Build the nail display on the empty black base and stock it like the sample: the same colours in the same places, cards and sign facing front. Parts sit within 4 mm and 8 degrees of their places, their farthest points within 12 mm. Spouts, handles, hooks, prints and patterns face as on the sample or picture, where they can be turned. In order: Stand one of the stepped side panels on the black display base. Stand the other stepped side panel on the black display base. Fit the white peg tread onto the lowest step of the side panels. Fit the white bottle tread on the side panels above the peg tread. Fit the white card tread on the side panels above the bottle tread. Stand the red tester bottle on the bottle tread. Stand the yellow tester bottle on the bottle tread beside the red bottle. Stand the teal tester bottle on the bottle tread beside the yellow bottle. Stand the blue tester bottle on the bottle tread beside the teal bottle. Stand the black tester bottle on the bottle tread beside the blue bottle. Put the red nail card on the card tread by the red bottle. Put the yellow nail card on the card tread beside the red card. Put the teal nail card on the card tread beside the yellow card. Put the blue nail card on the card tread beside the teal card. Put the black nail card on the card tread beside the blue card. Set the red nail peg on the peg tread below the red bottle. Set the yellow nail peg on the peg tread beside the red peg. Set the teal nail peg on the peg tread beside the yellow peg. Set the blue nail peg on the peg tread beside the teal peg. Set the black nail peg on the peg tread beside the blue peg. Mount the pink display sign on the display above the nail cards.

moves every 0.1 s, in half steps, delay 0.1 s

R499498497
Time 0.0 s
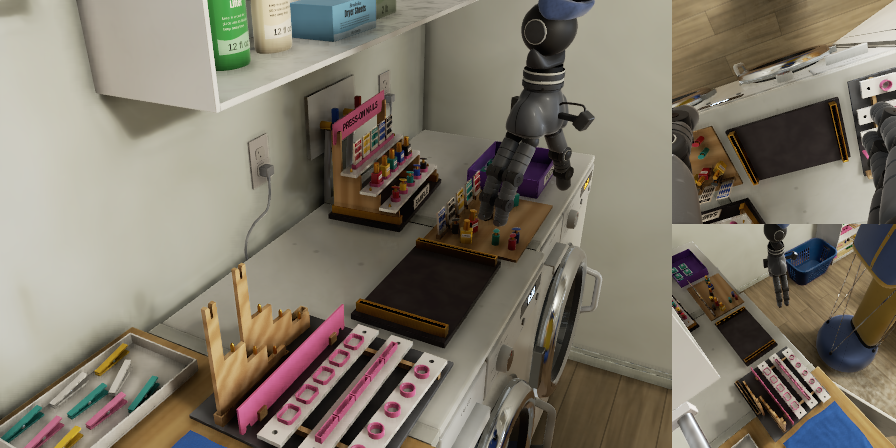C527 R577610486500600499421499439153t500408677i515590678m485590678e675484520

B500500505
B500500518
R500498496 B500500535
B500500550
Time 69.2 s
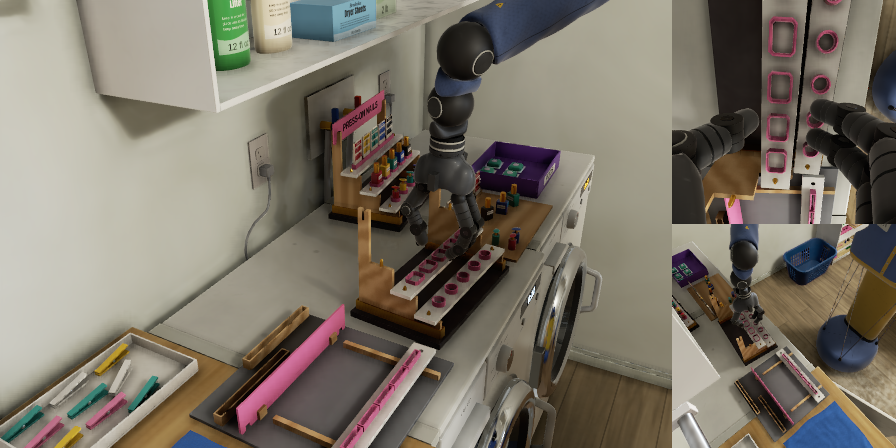C527 R542643505497600501581503442047t500465676i515534678m485533678e639514534

R455494385e426508445
R454502383499498497500e425512443
R456514382499496497500e423520438
R455522383e424526436
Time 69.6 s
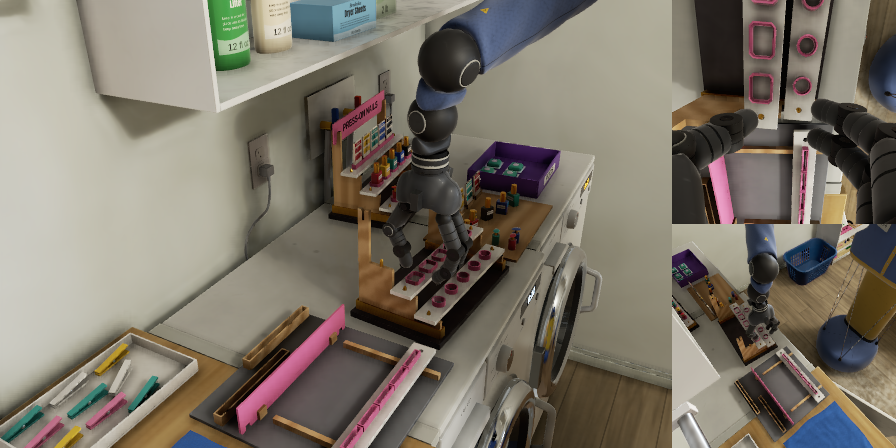C527 R534642485499600500582501443047t500464676i515534678m485534678e628514525

R455528385498496499500e426532434
R458536389e429538433
R457542390498498499500e430544430
R460546396498496499500m500501500e433548428
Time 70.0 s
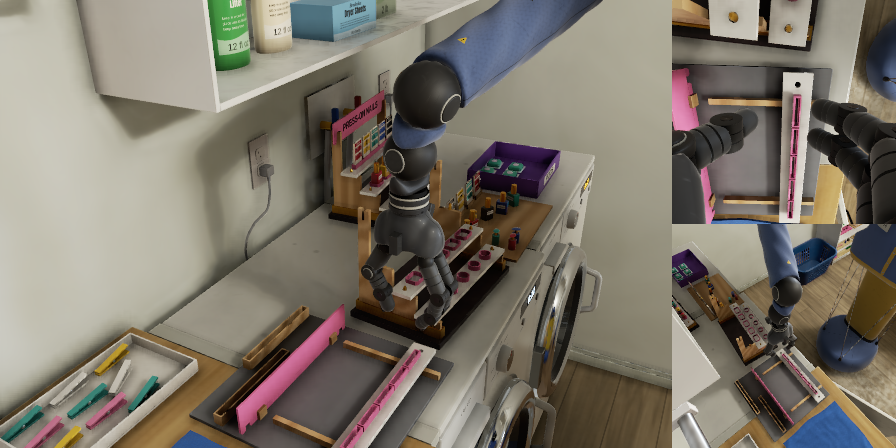C527 R523650458501600499584499446048t500464676i515534678m485534678e608521507

R464550401498496499500e437550428
R470544421
R477536440500498500500
R488520464
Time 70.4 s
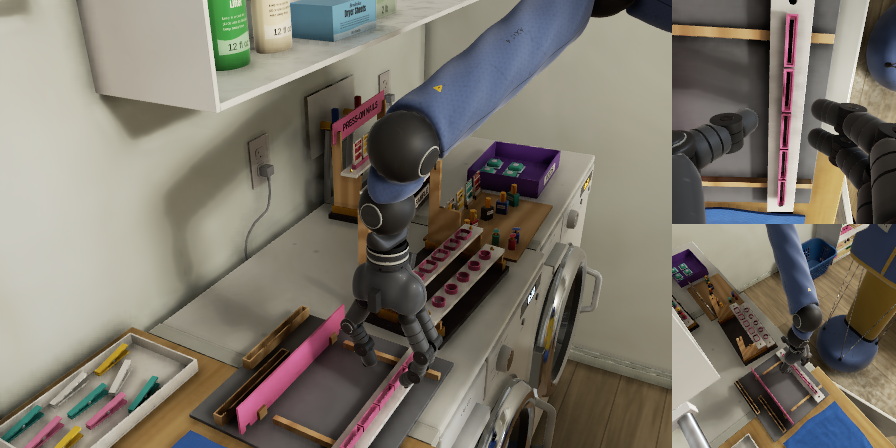C527 R515660439502600498585497447048t500464676i515534678m485535678e597529494

R496510482
R498500493
hold
hold
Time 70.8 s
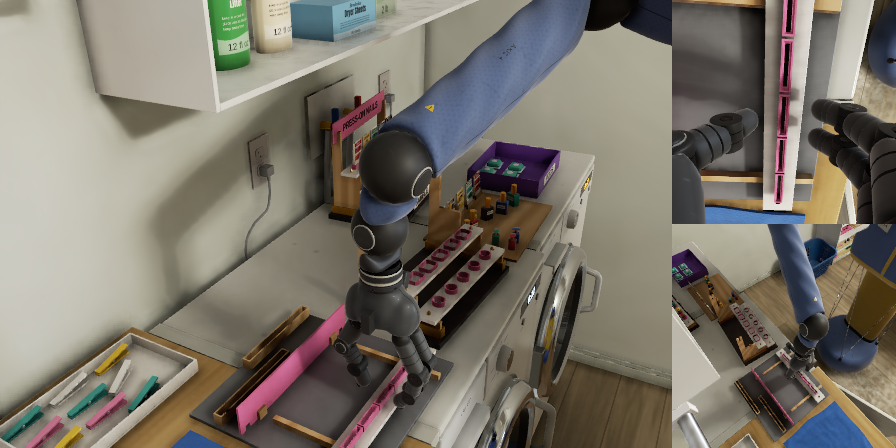C527 R514662436502600498585497448048t500464676i515534678m485535678e596531492

hold
R501506498
R500512500
R500520500
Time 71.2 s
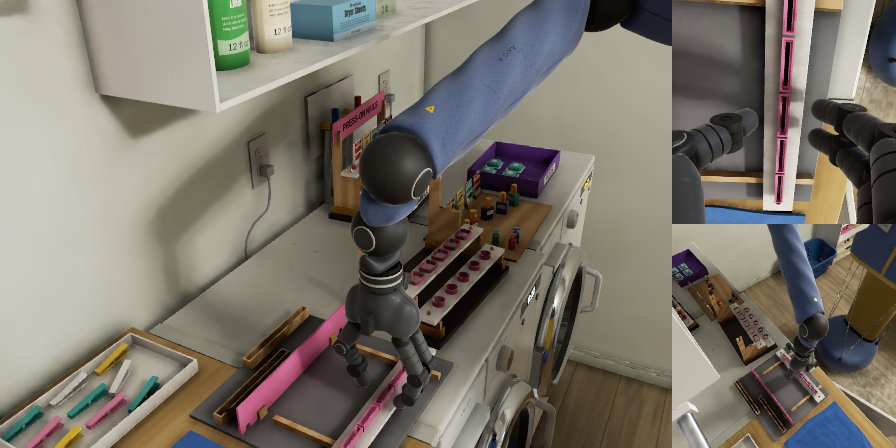C527 R514663436502600498585497448048t500464676i515534678m485535678e596531492

R501522498
R501522496
R501516496500500500500t500504500i500497500m500497500
R501508498i500496500m500496500
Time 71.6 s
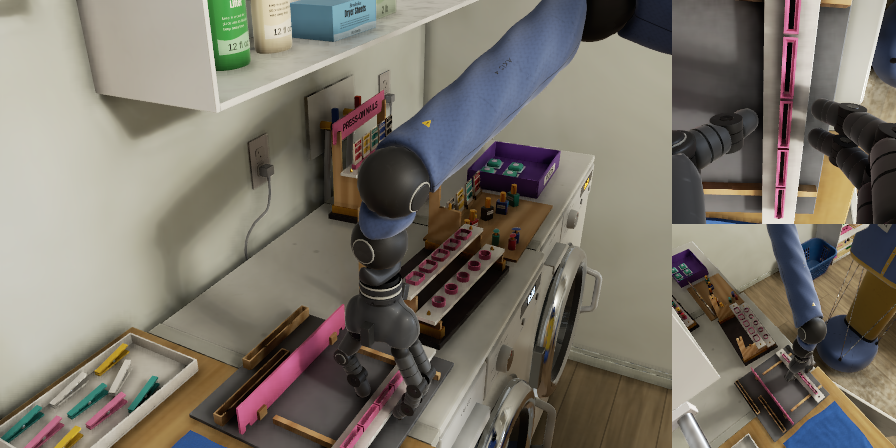C527 R514669436502600498585497448047t500465676i515534678m485534678e595535492

R501502498t500504500i500496500
R501500498t500504500i500496500m500496500
R501502496t500504500i500496500m500496500
Rt500499500i500501500m500500501
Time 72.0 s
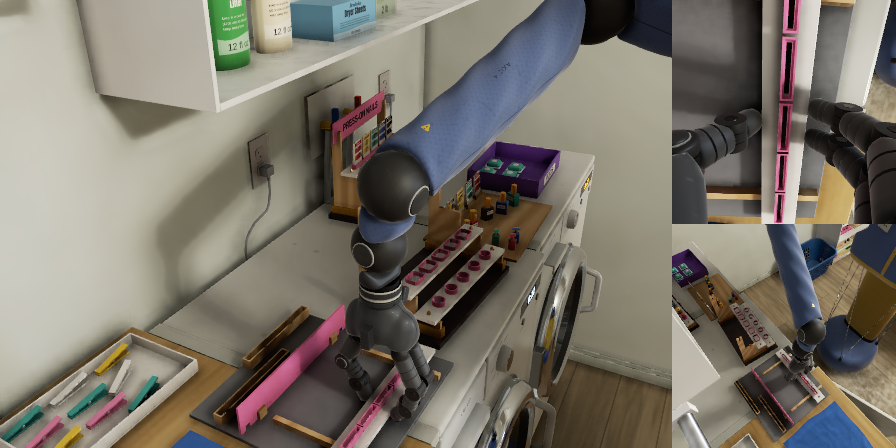C527 R514669436502600498585497448039t500469677i515530678m485530678e595536492

R501502496t500508498i500495499m500495499
Rt500517495i500488497m500489497
Rt500524492i500482495m500483495
Rt500522492m500483495
Rt500522492i500481495m500482495
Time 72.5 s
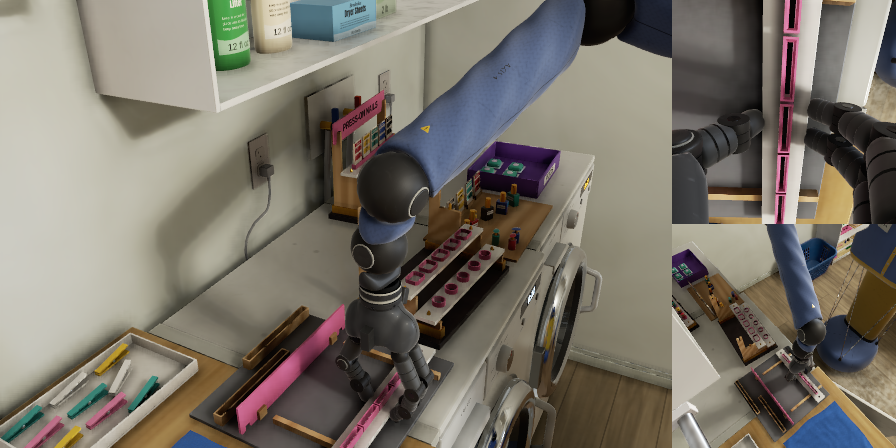C527 R514670436502600498585497448036t500471676i515529678m485530678e595536492

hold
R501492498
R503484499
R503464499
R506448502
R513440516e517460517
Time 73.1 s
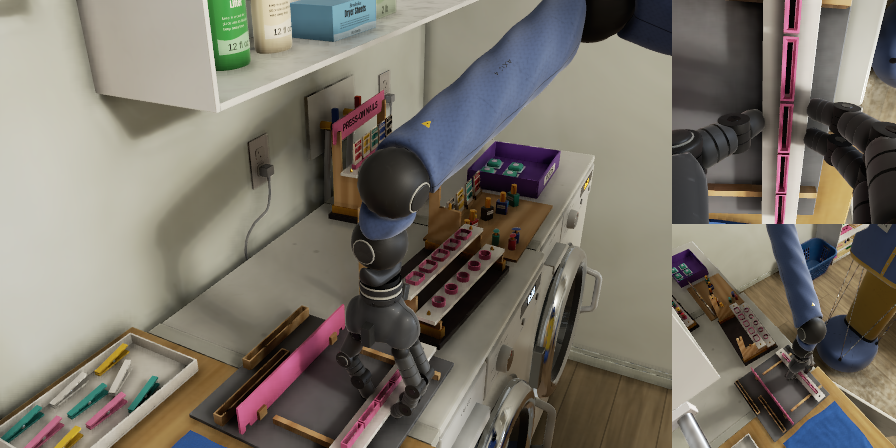C527 R514665436502600498585497448036t500471676i515529678m485530678e596532493

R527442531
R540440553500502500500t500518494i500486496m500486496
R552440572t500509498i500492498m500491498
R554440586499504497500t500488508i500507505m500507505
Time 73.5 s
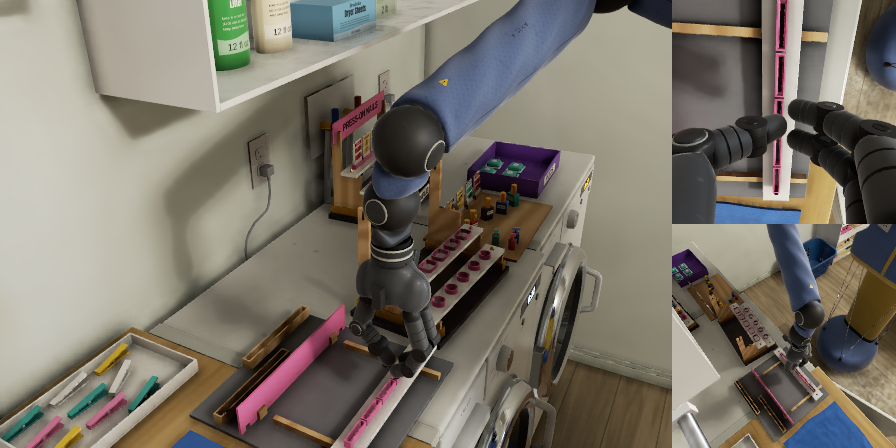C527 R520653445501600498585498447000t500494668i515511673m485512673e606522504

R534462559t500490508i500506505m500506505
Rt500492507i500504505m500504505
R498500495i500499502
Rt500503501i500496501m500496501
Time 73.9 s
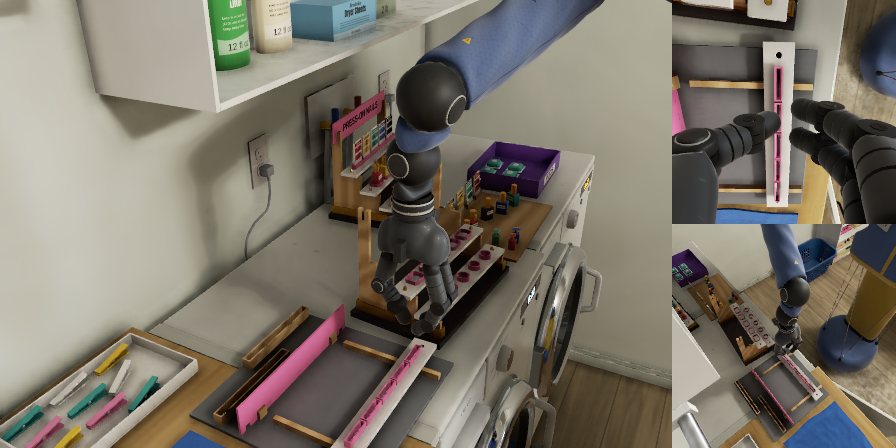C527 R526647455502600497584497446008t500485676i515515678m485516678e611520510

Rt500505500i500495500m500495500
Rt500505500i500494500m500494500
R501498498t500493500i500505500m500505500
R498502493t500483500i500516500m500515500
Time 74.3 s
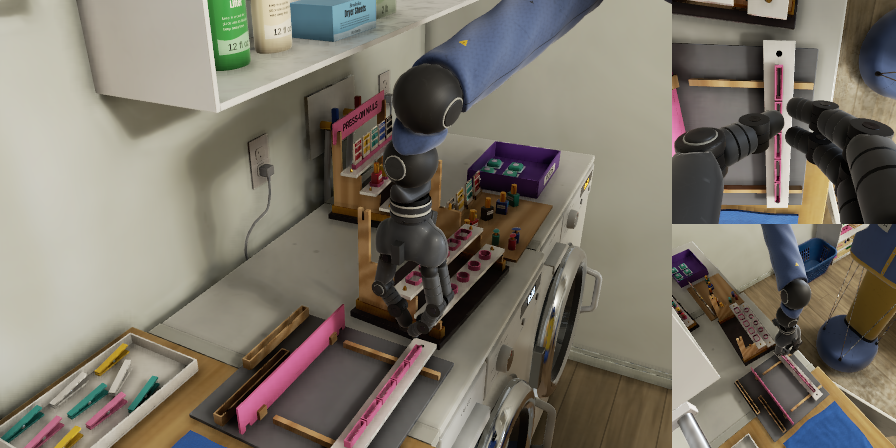C527 R526647455502600498584497446000t500490677i515510679m485511678e611519510

R493508485t500478500i500520500m500524500
R484520473500498500500t500481500i500519500
R476532461
R469544450502496501500
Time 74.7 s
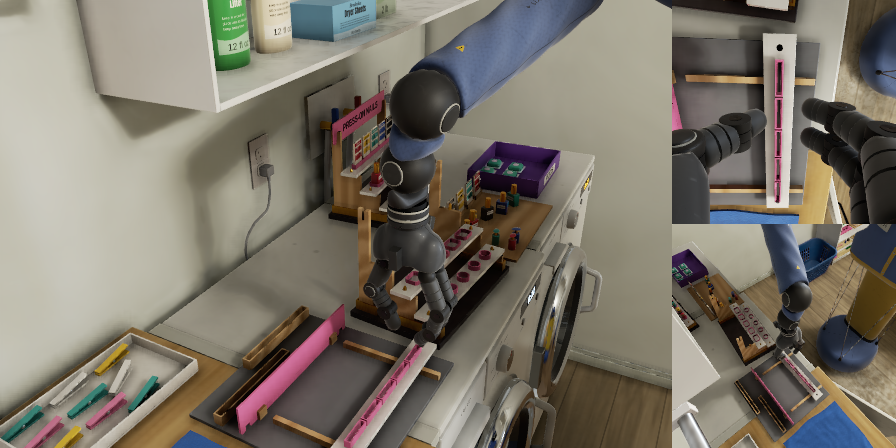C527 R524649453503600497584496446038t500469677i515528679m485530679e609521508

R465550445
R468546448501496503500
R477534459
R487520476
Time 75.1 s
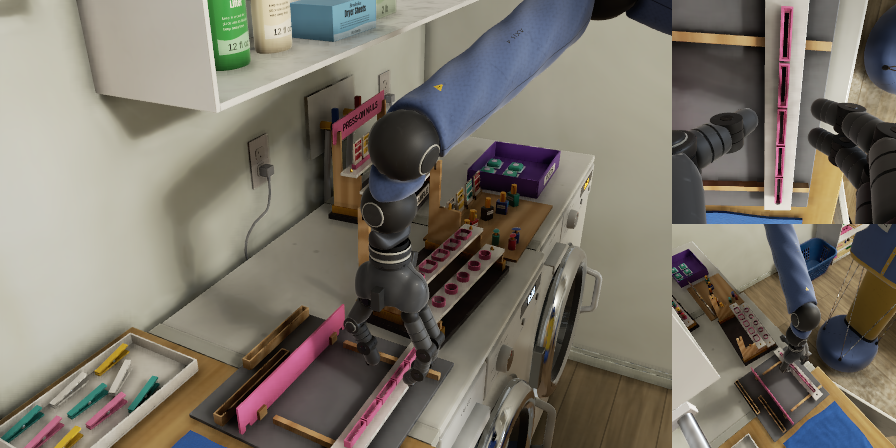C527 R517660441503600498586497449048t500464677i515534678m485535679e599531497

R494508487
hold
hold
R500506496
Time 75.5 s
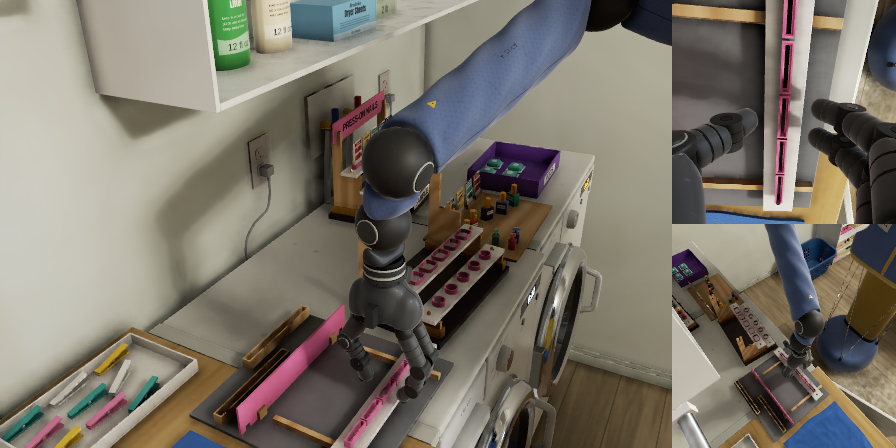C527 R515663439502600498586497449048t500464677i515534679m485535679e598532496

R498514495500498500500
R498520495
R500520496e493512491
R501520496
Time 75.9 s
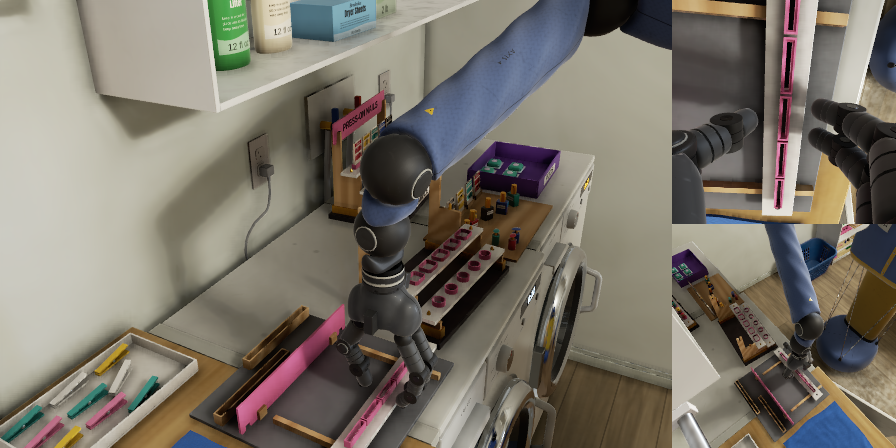C527 R515665439502600498586497450048t500464677i515534679m485535679e597534495

R501516498t500505500i500495500m500495500
R501510498t500506500i500494500m500494500
hold
R501500496t500506500i500499500m500494500
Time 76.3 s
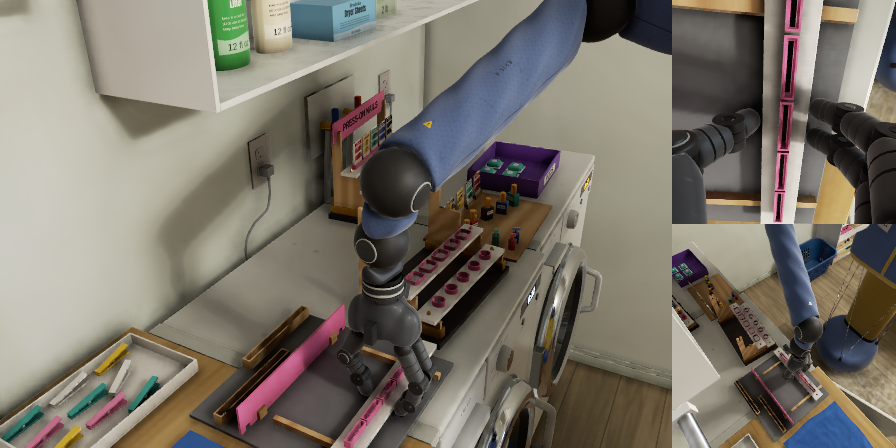C527 R515669439502600498586497450040t500468677i515531679m485531679e596536494

R501502496t500502499i500498499m500498499
Rt500510497i500492498m500492498
R501502498t500518493i500485495m500486495
Rt500524491i500480494m500481494
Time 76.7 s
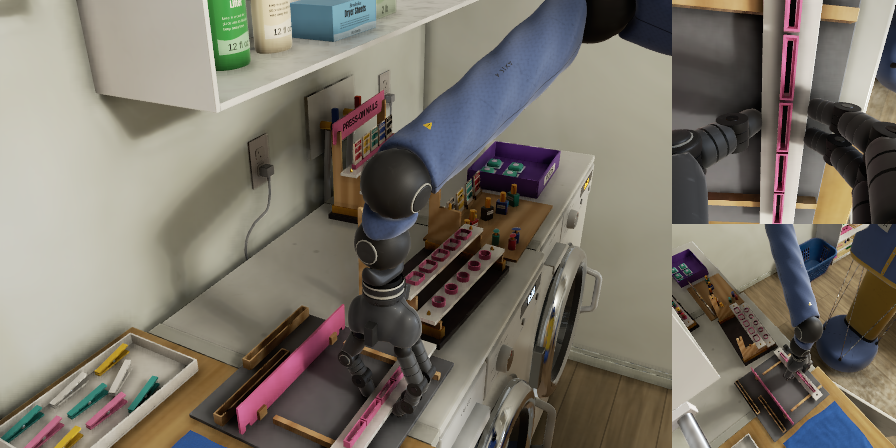C527 R515670439502600498586497450037t500470676i515529678m485529678e596536494

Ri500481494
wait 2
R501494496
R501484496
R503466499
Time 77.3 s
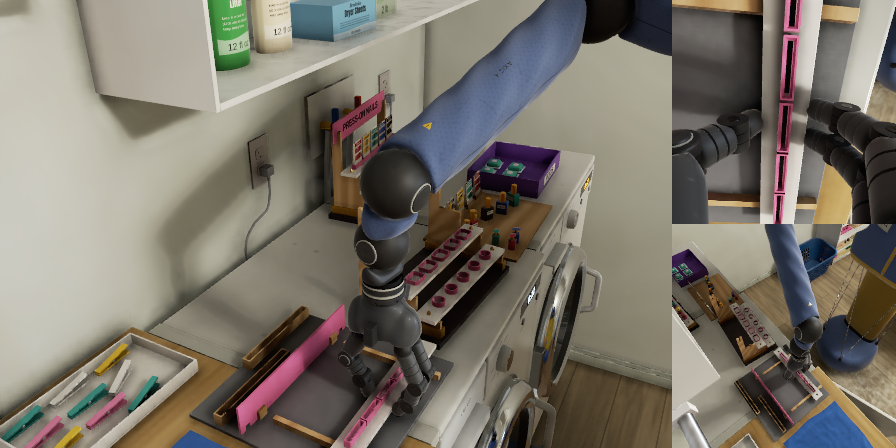C527 R515669439502600498586497450036t500471676i515529678m485529678e596535494

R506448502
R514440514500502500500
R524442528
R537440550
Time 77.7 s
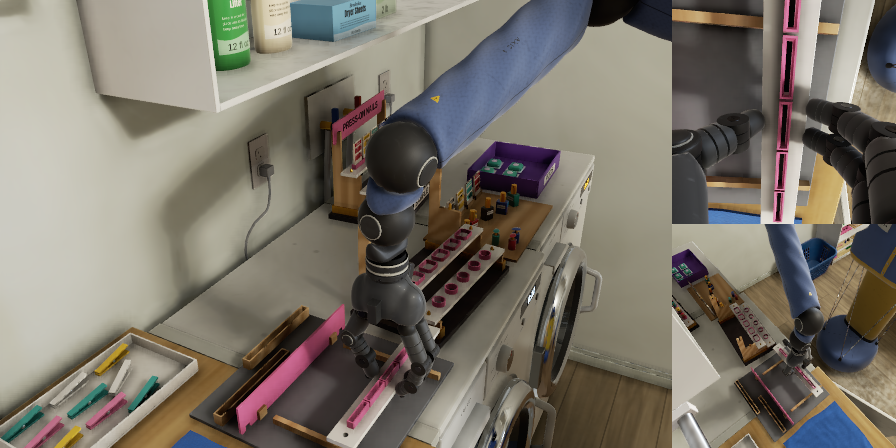C527 R517660441502600498586497449035t500471676i515528678m485528678e599530497

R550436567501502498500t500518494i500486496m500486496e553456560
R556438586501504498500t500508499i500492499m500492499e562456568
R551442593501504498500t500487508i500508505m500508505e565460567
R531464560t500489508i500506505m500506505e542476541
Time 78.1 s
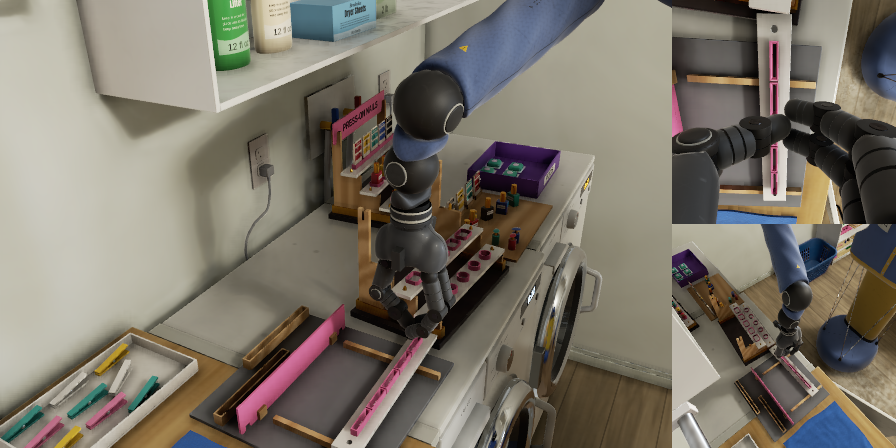C527 R528646460501600498585498447000t500493670i515510674m485510674e614518513

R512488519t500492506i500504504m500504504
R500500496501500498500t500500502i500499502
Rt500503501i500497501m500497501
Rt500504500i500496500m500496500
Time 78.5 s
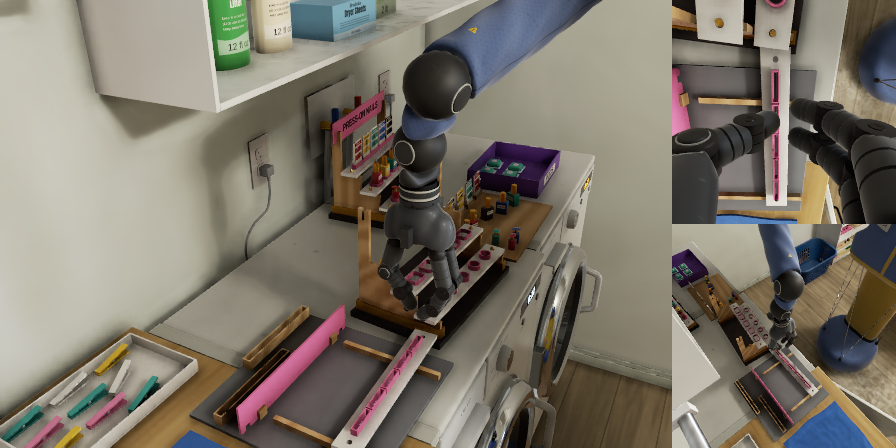C527 R529644462502600498585497447007t500485676i515514678m485515678e616517515

Rt500504500i500495500m500495500
R501498498t500493500i500506500m500506500
R498502493t500483500i500516500m500516500
R493510485t500476500i500521500m500521500
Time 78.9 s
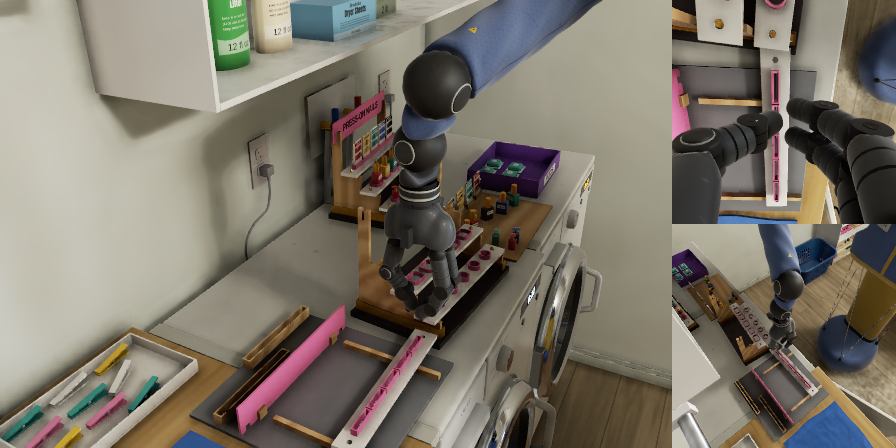C527 R529644462502600498585497447007t500485676i515514678m485514678e616517515

R483524472500498500500i500518500m500518500
R471538457500496500500t500490500
R462554446500494500500
R460560441
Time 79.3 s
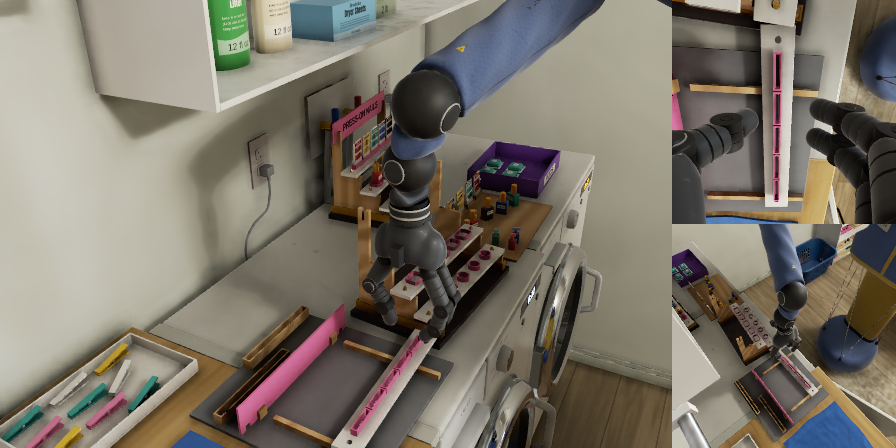C527 R524653454503600498586496449048t500464677i515534678m485534678e608524508

R465554445502496501500
R472540455501496503500
R484522473
R494508487
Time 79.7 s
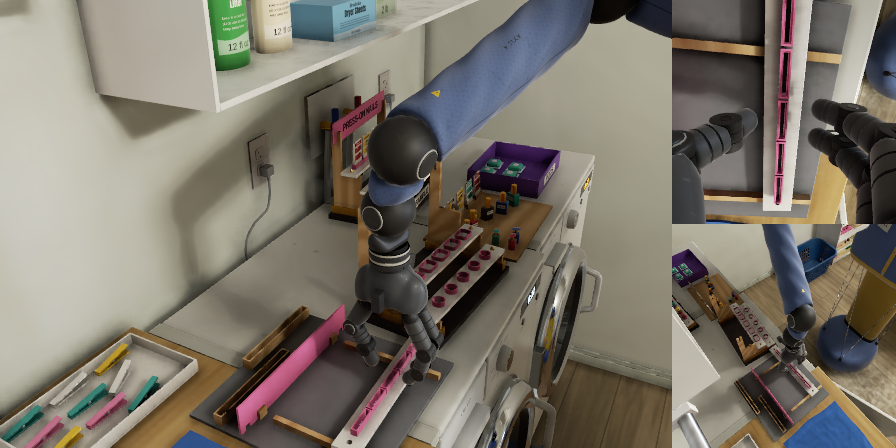C527 R517662445503600498587497451049t500464677i515535678m485535678e601531500

hold
R499500497
hold
hold
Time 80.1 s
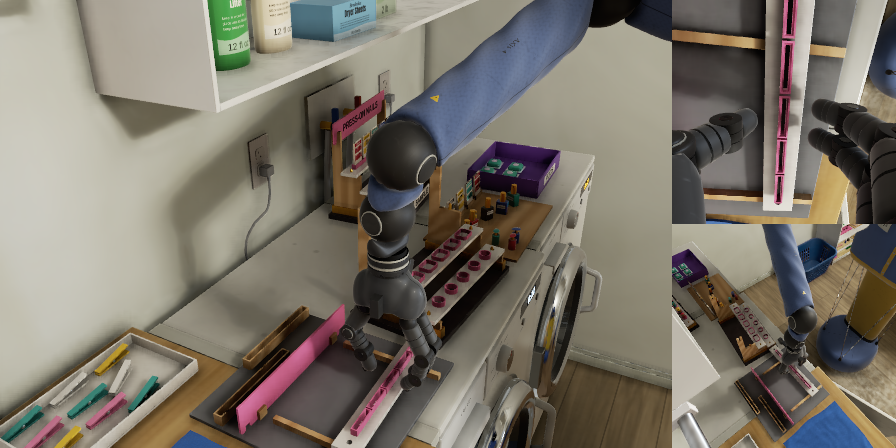C527 R517663445502600498587497451049t500464677i515535678m485535678e600531499

R501504496e493506491
R501512496e493508491
R500518496
R501522498
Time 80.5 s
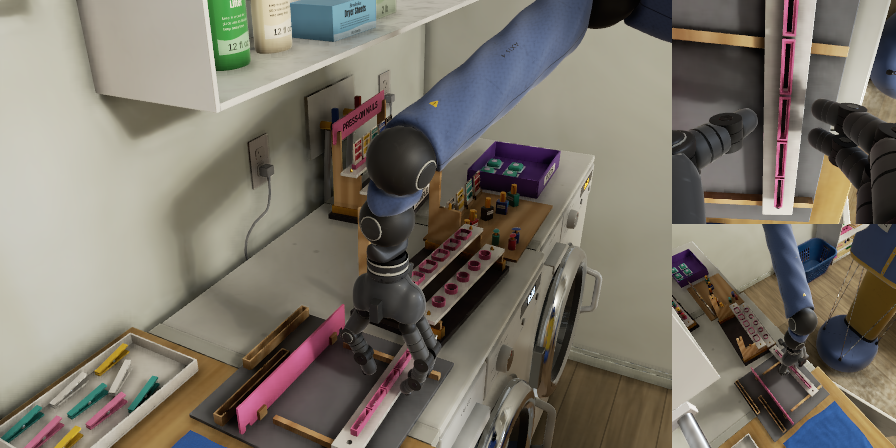C527 R517665445502600498587497451049t500464677i515535678m485535678e600532499

R501522498
R501518496t500504500i500496500m500496500
R501510496t500505500i500495500m500495500
Rt500505500m500495500
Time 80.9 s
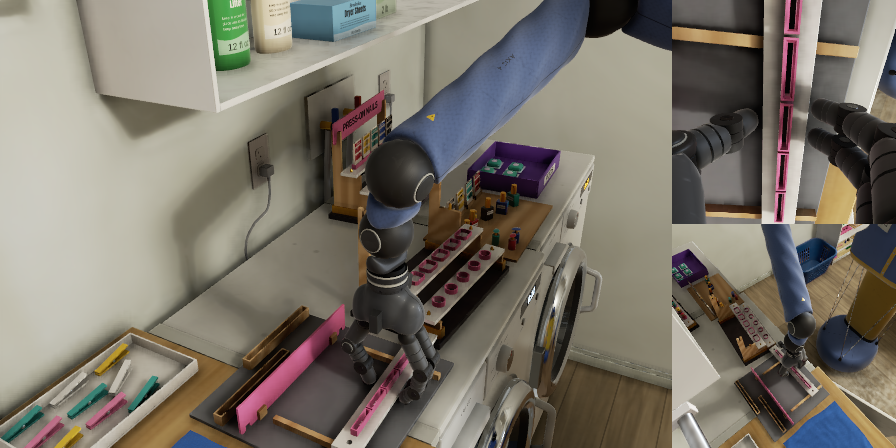C527 R517669445502600498587497451046t500465677i515533678m485533678e599535499

R501500498t500505500i500495500m500495500
Rt500501500i500495500m500495500
R501500496t500504499i500497499m500497499
R501502496t500514496i500491497m500491497
Rt500523492i500485495m500485495
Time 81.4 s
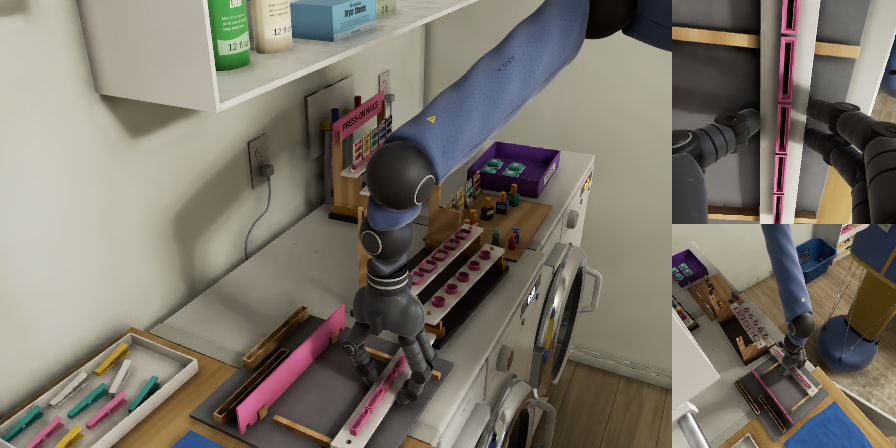C527 R517670445502600498587497451038t500469677i515529678m485529678e599535499

R501500498t500525491i500483495m500483495
Ri500482495m500482495
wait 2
R501496496
R500494496
R498490495
R498486493
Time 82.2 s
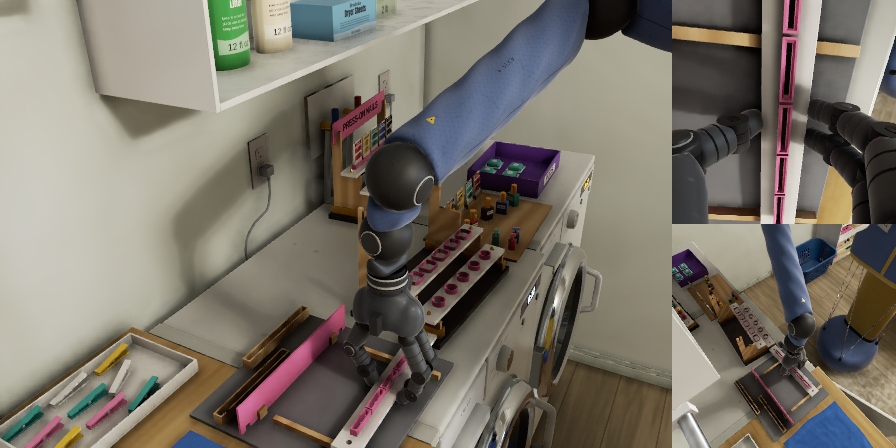C527 R516670445502600498587497451036t500470676i515529678m485529678e599535498

R495486485
R491486479
R489484477
R489482479
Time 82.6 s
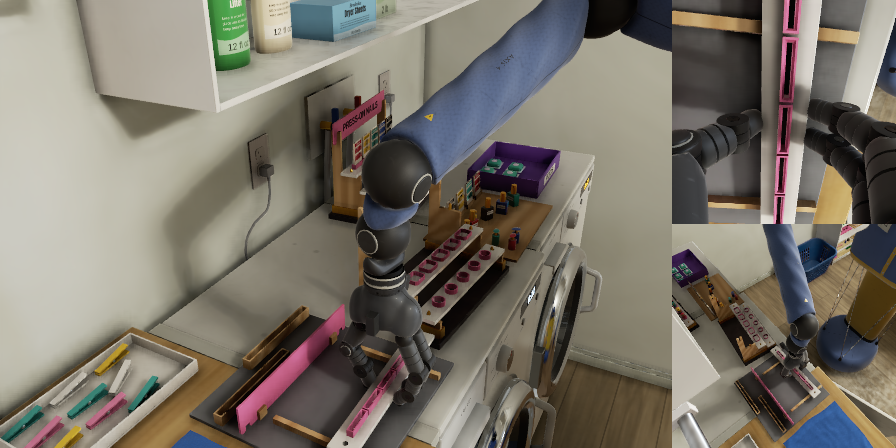C527 R515668442502600498587497451036t500470676i515529678m485529678e598535497

R491480484
R495476490
R496472492
R498470493
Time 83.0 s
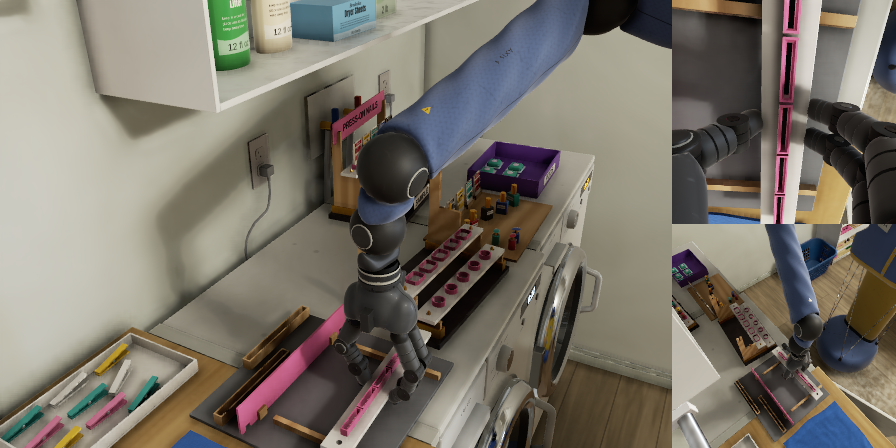C527 R513663439502600498587498451036t500470676i515529678m485529678e597532494

R499468491
R498466493
R498468495
R500472496
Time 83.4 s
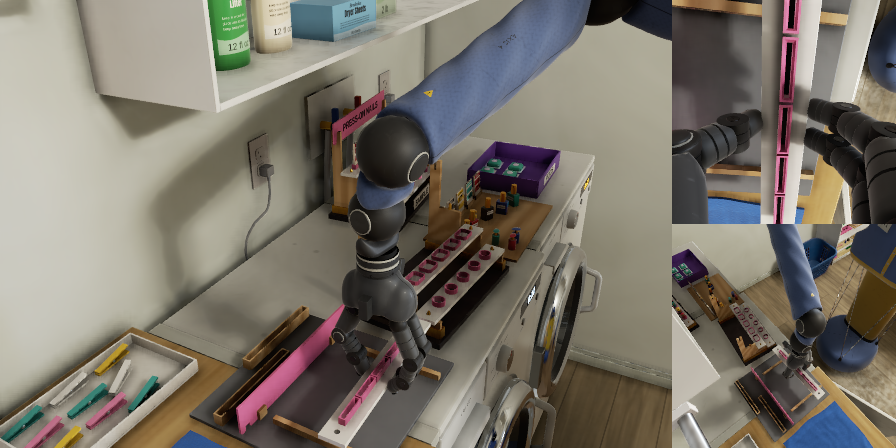C527 R513657439502600498587498451036t500470676i515529678m485529678e597528494

R500478496
R500484496
hold
hold
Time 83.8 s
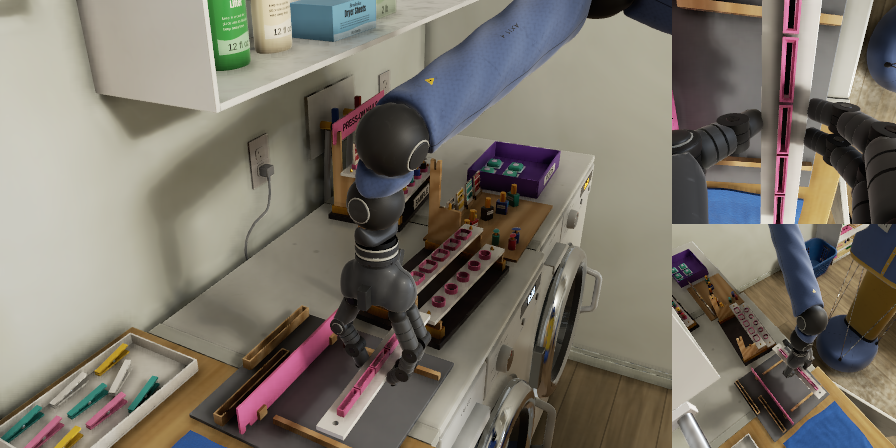C527 R512654438502600498587497451036t500470676i515529678m485529678e598527494

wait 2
R504494500
R508490503
R514482514e507488509
R523474525e518480521
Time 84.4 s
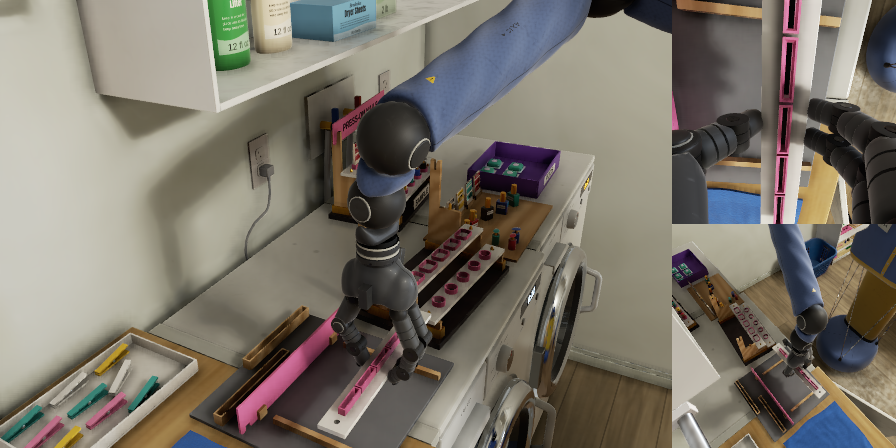C527 R513653439502600498587497451036t500470676i515529678m485529678e599525495

R534464540500502500500e530476539
R541458551500504500500e538476548
R544456559e543476552
R543458563499502497500e545476551
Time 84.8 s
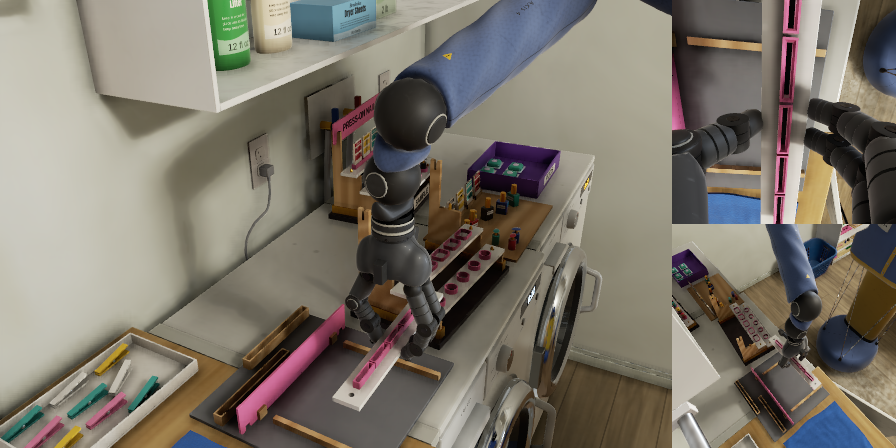C527 R519647447501600498587498450036t500470676i515529678m485529678e605520502

R540462566499504497500e546480549
R536464571e547480547
R533470574501504498500e547484547
R532474576e545488544
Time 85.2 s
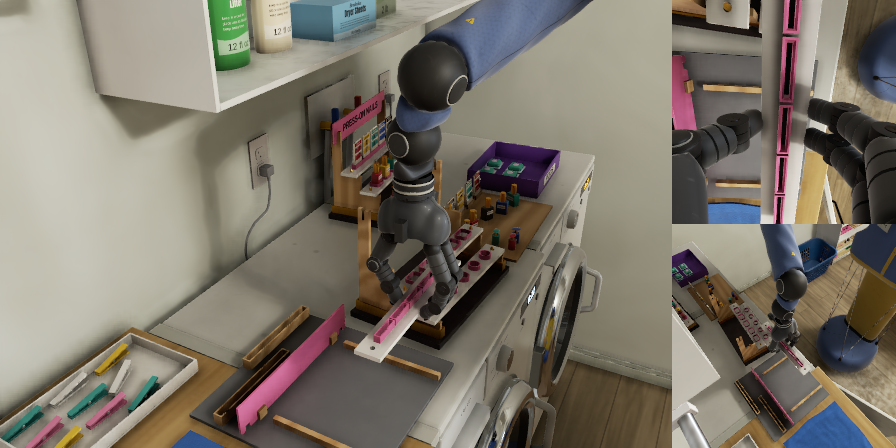C527 R528640461502600498585497448036t500470676i515529678m485529678e616515514

R527476578500502500500e543490539
R524480579500504500500
R521484582
R516490583503502499500
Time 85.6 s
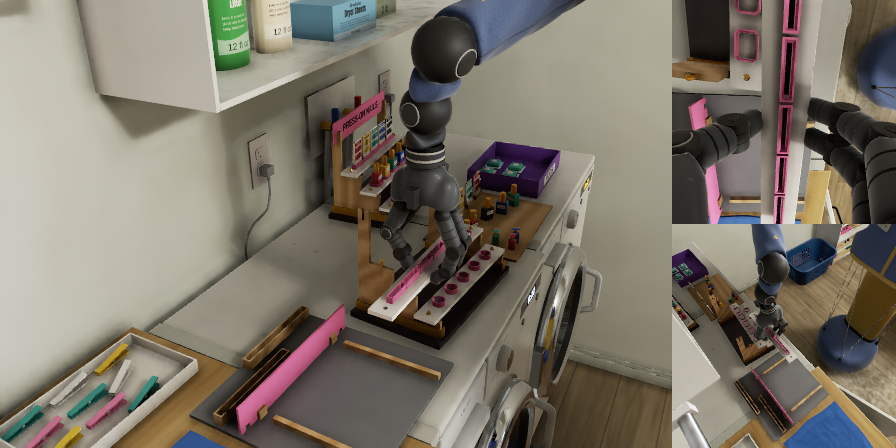C527 R534635481502600497584497446036t500470676i515529678m485529678e629512525

R512492583503504499500
R510496583e528500523
R508500584500502500500
R506502583500504500500
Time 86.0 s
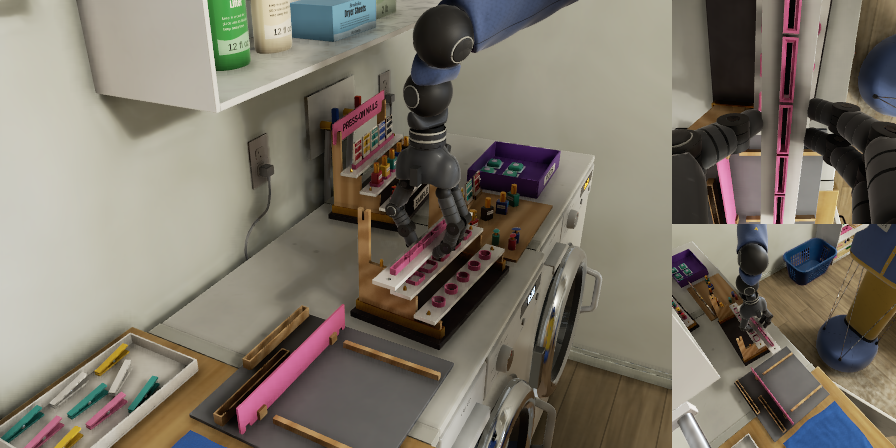C527 R537635499502600497583497444036t500470676i515529678m485529678e635511531

R504506582
R500508577502502501500
R498506563502502501500
R499506549
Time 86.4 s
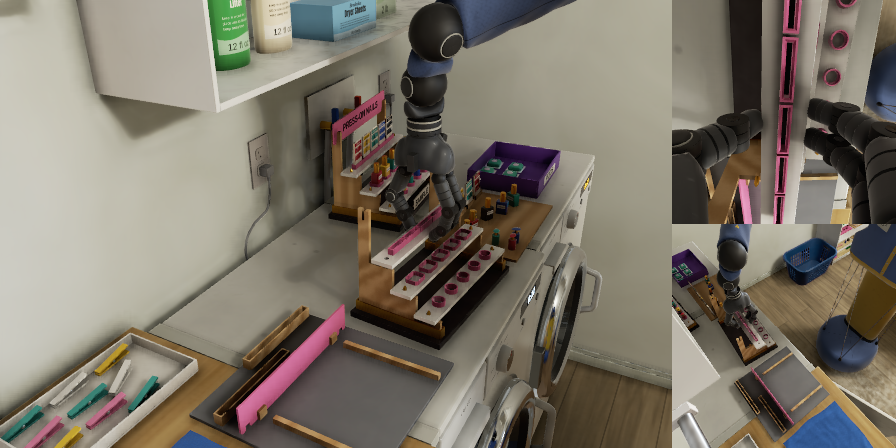C527 R537637517502600497582497443036t500470676i515529678m485529678e639514534

R499502527502502501500
R500498513
hold
R501496498
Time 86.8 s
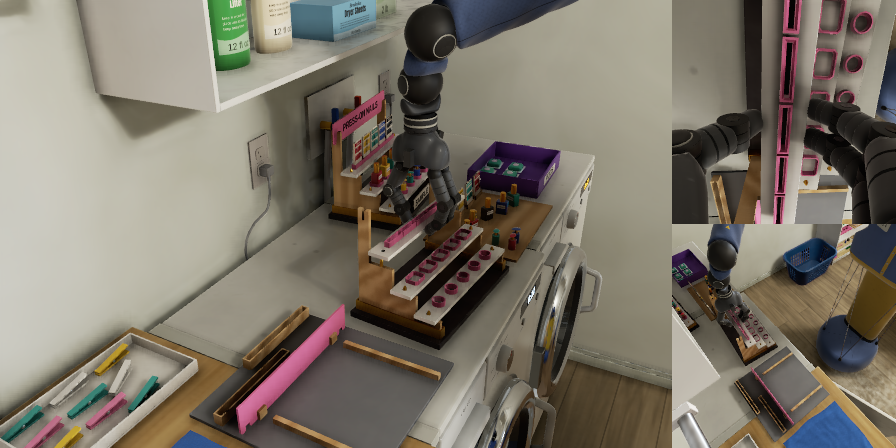C527 R537638523502600497581497442036t500470676i515529678m485529678e639515535

hold
hold
R499498497
R499502497
R498506499
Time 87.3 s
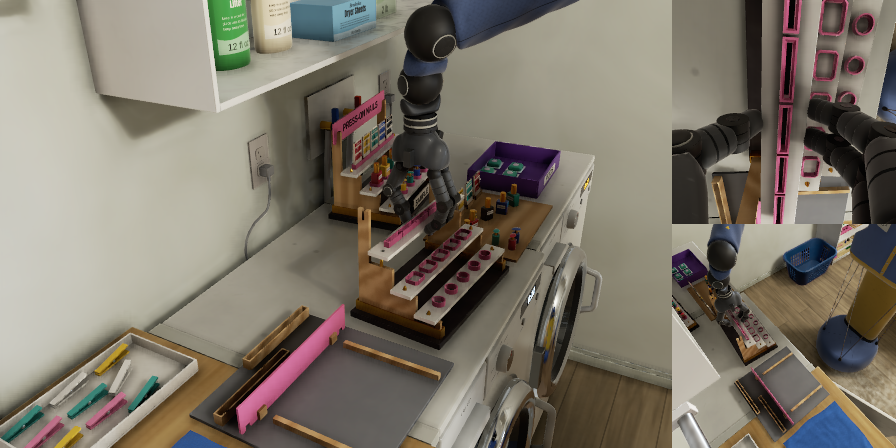C527 R537638523502600498581497442036t500470676i515529678m485529678e639515535

R498506499e494508498
R498506499e494508498
R501506498e494508498
R503508497
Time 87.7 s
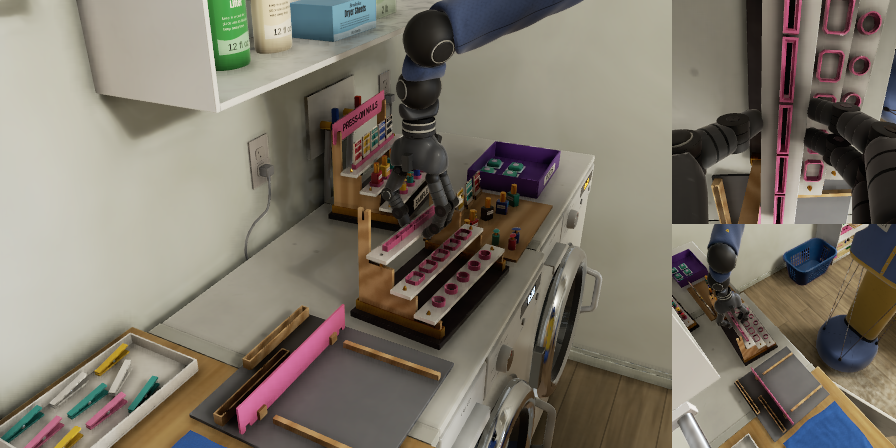C527 R536641523502600497581497442036t500470676i515529678m485529678e638516534

R501508496
R501512496
R501516496
R501514496
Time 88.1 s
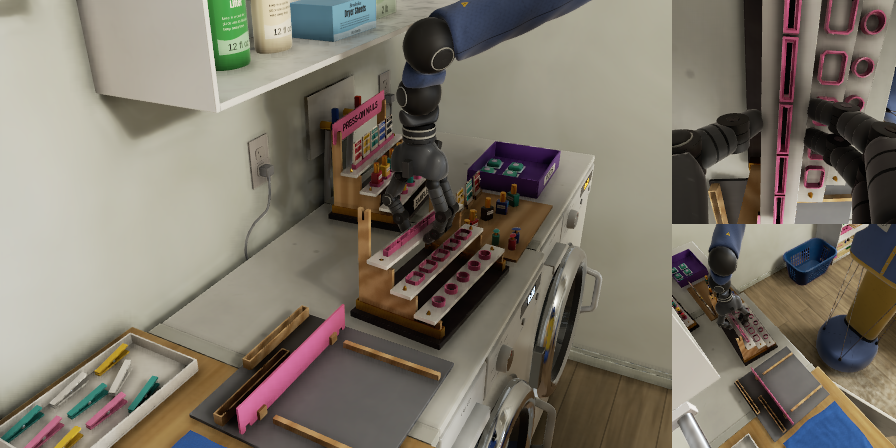C527 R536644523502600498581497442036t500470676i515529678m485528678e638518534

R503514497
R503514497
hold
R501508496
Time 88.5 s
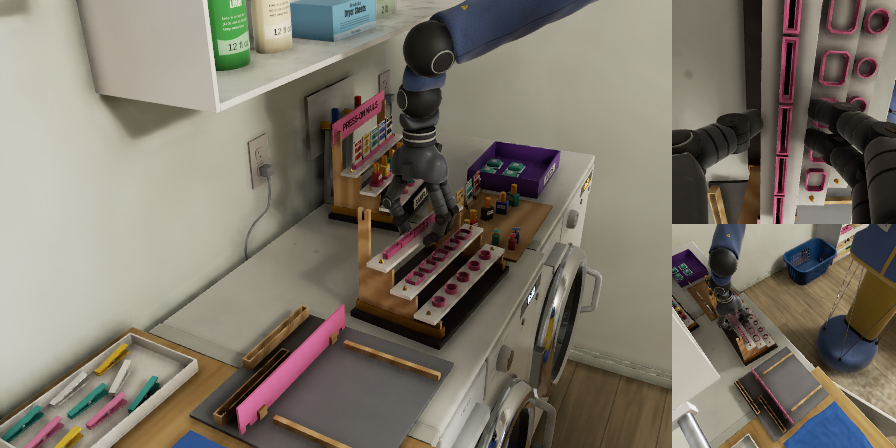C527 R536645523502600498581497441036t500470676i515528678m485528678e637518535

R501504496
R501502496
R501498496
hold
hold
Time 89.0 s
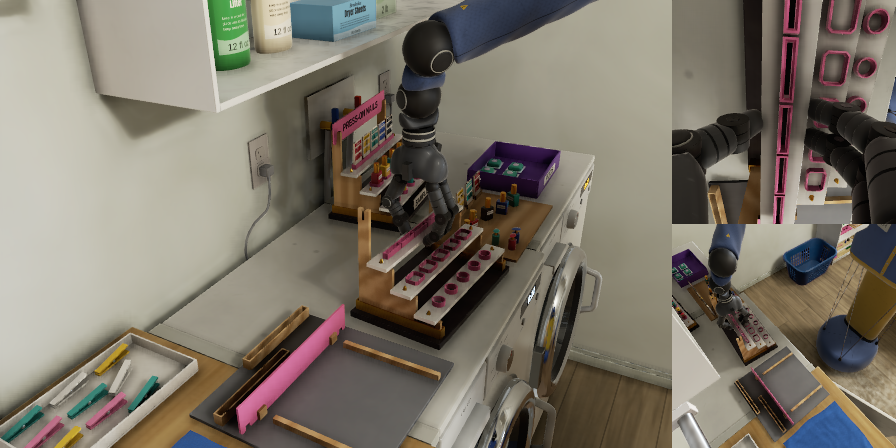C527 R536644523502600498581497442036t500470676i515528678m485529678e637518534

R501498496t500518494i500486496m500486496
R501496496t500506499i500495499m500495499
R501492496t500499500i500501500m500501500
R501486496t500498500i500502500m500502500
R503470497t500497500i500503500m500503500
R508452496499504502500t500504499i500497499m500497499
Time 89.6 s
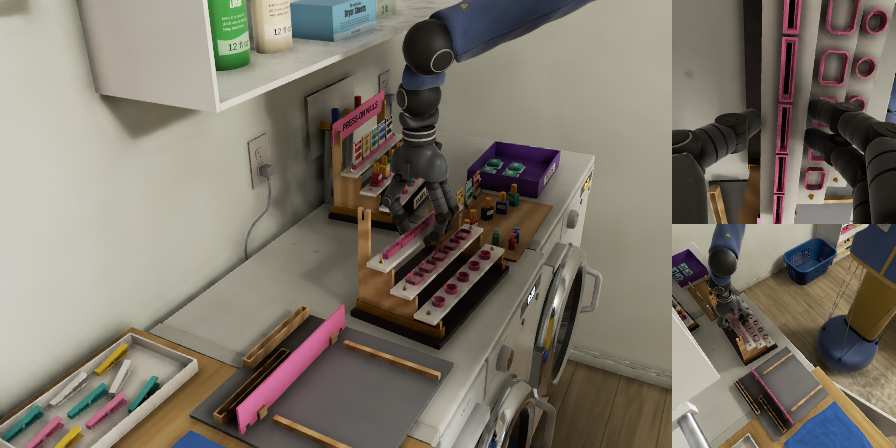C527 R536643523502600498581497442041t500468677i515531678m485531678e638517535

R524446494499512504500t500514496i500489497m500489497
R545454493496522505500t500523492i500482495m500482495e557482531
R571462505493534508500t500500501i500499501m500499501e591482548
R590468516490542511500t500499502i500501501m500501501e621494564
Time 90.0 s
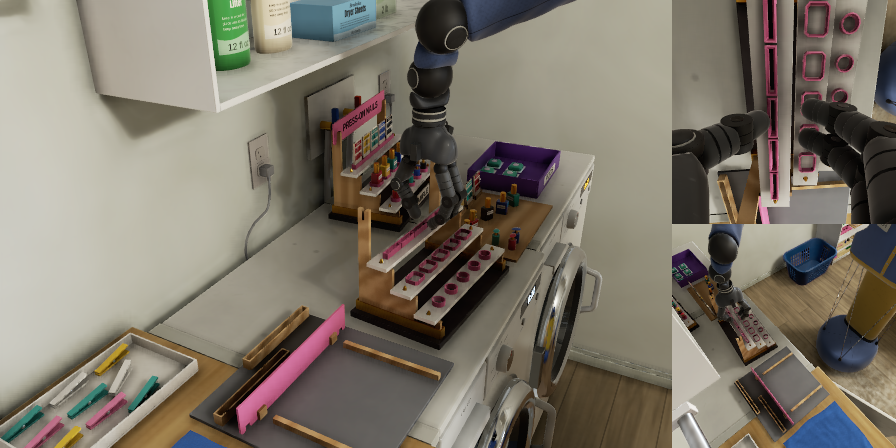C527 R543633523498600496574499433013t500483672i515519675m485519675e652511541

R599480532489548513500t500489505i500507503m500507503
R599490545489550513500
R592500557491550514500
R586506568493550514500e641544550
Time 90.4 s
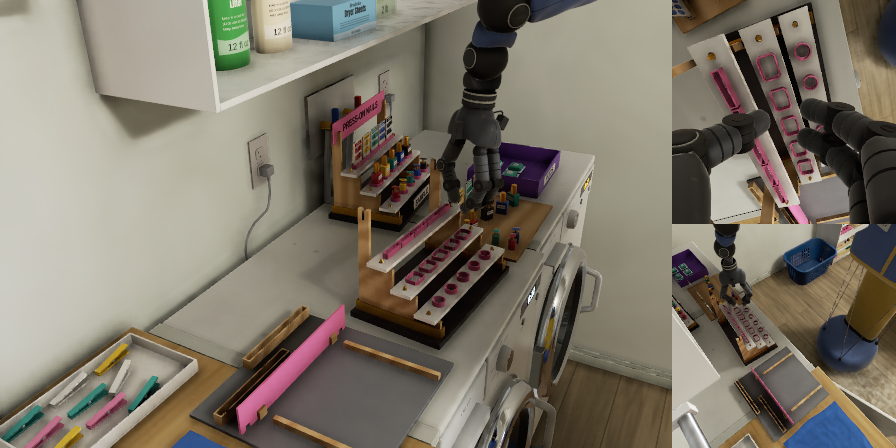C527 R563630531486599492546499411029t500474676i515525678m485525678e683517555

R581512577494552515500e639548540
R581518587496556516500e639552532
R579524593498558518500e634560524
R574528595499558519500e630558516
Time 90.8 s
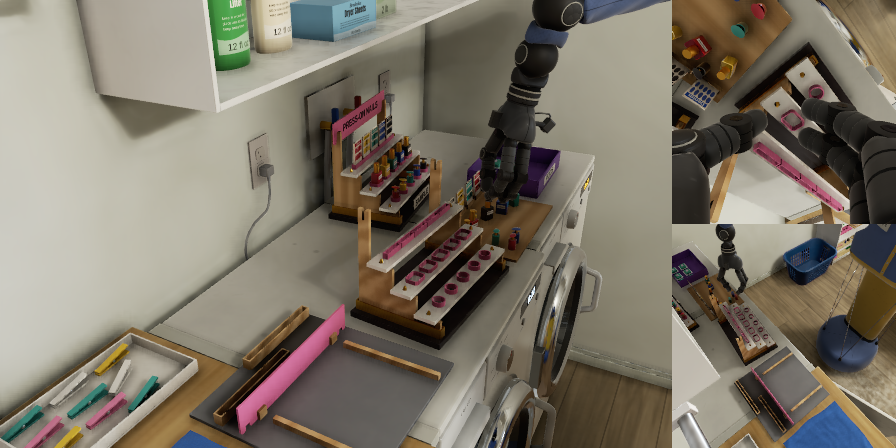C527 R577633546474596495514499401030t500473677i515525678m485525678e705524561

R567532595504556518500e616554509
R563532596506556517500e595550503
R553530588507552515500e581544500
R542524571506542513500e558532498
